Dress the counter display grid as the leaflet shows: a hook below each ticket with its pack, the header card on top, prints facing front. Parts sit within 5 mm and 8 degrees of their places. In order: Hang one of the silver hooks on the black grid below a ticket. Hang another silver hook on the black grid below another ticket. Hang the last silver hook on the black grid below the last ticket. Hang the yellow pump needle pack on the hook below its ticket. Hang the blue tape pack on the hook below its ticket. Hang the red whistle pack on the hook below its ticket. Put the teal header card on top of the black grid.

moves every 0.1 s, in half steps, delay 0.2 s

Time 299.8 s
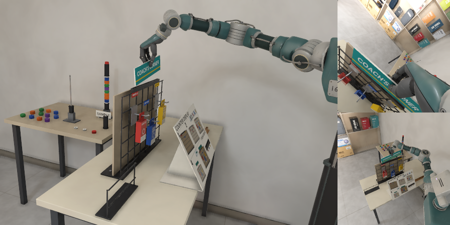C516 R475531558506599509402504519000t516539624i521555625m505553625r488551621l473550609e578488567

hold
hold
R507498501
R510498504
hold
hold
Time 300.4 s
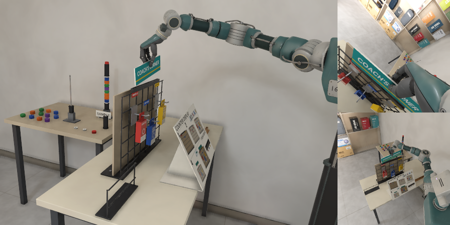C516 R476531558506599508402504519000t516539624i521555625m505553625r488551621l473550609e578489568

hold
R499496504498500496500
R493494510495502490500
R493500507494502492500
R497508503496502496500
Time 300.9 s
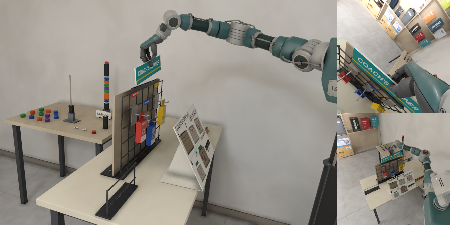C516 R475530560509599507402508520000t516539624i521555625m505553625r488551621l473550609e577487565

R501512501
R504514501500500500500
R506514500
R504512498
R500508500
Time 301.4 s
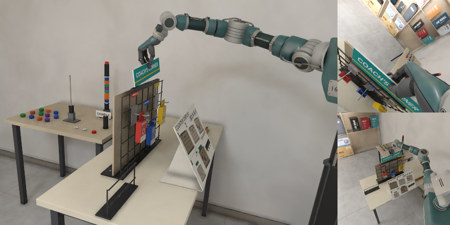C516 R474534560511599505403510520000t516539624i521555625m505553625r488551621l473550609e575486564

R499504501t499518493i500489496
R496502502
R496502502500500500500
R497502500
R499502499
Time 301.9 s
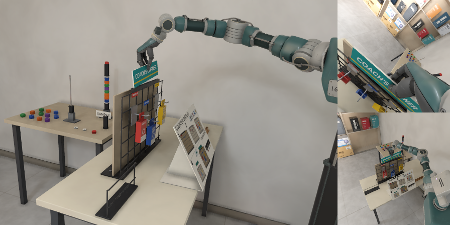C516 R472536561512599505403510520000t516539624i522554625m505553625r488552621l473550609e574486562

R503506497500500503500
R508508497500500506500
R517510496499500510500
R521512495498500514500
R520512496496500513500
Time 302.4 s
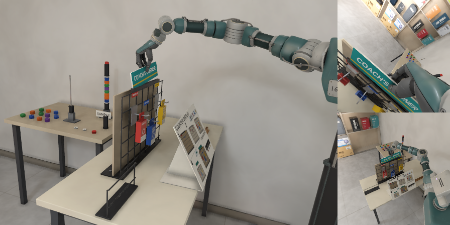C516 R472538560508600505402507520000t516539624i522555625m505553625r488552621l473550609e575488565

R517512499495498512500
R513514501492498509500
R509514502492500506500
hold
R506502500499500499500
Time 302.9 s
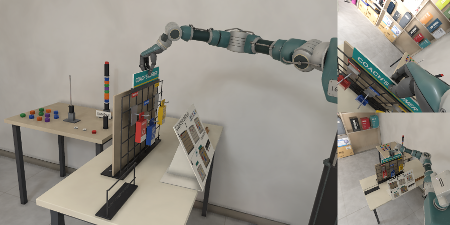C516 R474542560498600499402498520000t516539624i522555625m505553625r488551621l473550609e581498572

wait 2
Rt499514495i499492497m500496498r500499500
Rt500505498i500497499m500499499
Rt500499500i500501500m500501500r500501500l500501500
Rt500499500i500501500m500501500r500502500l500502500
Rt500499500i500502500m500502500r500503500l500503500
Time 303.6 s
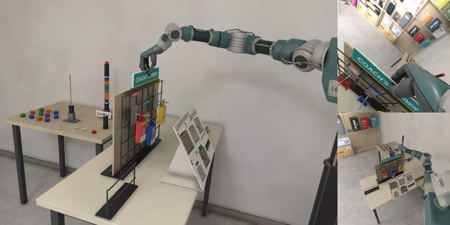C516 R474542560498600498402499520001t516538624i522555625m504553625r488551621l473550609e581498571

Rt500498500i500502500m500503500r500503500l500503500
Rt500495500i500506500m500507500r500507500l499506500
Rt499490500i500511500m500511500r500512500l499515500
Rt499486500i500515500m500514500r500517501l499518501
Rt500483500i499516500m500515500r500518501l500519501
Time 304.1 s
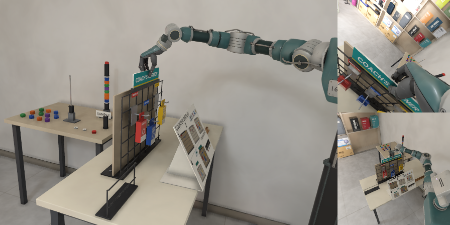C516 R474543560499600498402499520011t516534625i522561625m504559625r488558621l473557609e581498572

Rt500483500i499517500m500517500r500513501l499517500
Rt500483500i500516500m500518500r500517500l500518499
hold
Ri500505500l501506499
hold
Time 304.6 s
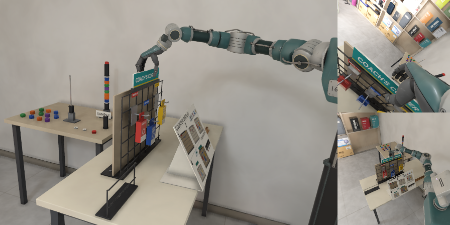C516 R474543560499600498402499520063t515508625i521587626m504586625r488585622l471589609e581498572

hold
hold
R506496500
R506494500
R506486500
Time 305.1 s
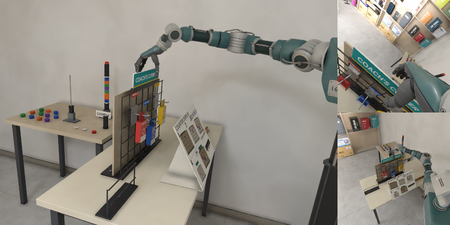C516 R474542560499600498402499520069t515505625i521590626m504589625r488589622l472591608e581498572

R506474500
R506454500499500501500
R510438498
R535436491
R563446481
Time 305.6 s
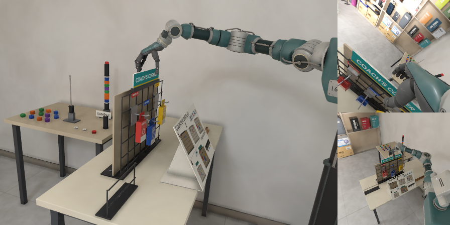C516 R474535561498600498402499520069t515505625i521590626m504589625r488589622l472591608e581496571

R578464476
R578476476
R560486482501500499500
R542490487
R524496492
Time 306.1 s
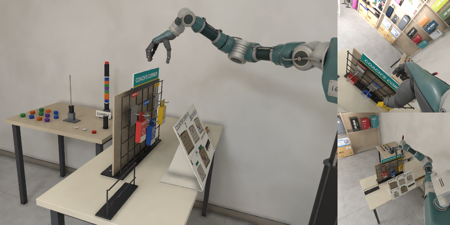C516 R490524556497600497402498520069t515505625i521590626m504589625r488589622l472591608e586513575

hold
hold
hold
hold
hold
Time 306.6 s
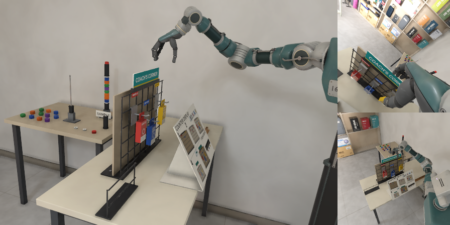C516 R494524554498600498402499520069t515505625i521590626m504589625r488589622l472591608e587515575

hold
hold
hold
hold
hold
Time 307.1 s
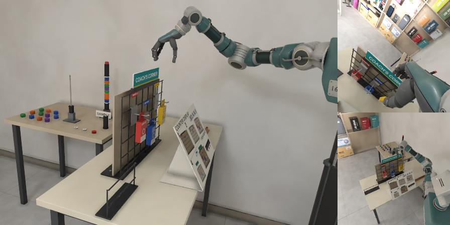C516 R494524554498600498402499520069t515505625i521590626m504589625r488589622l472591608e587515575

hold
hold
hold
hold
hold
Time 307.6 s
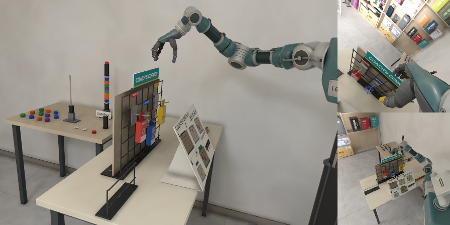C516 R494524554498600498402499520069t515505625i521590626m504589625r488589622l472591608e587515575

done
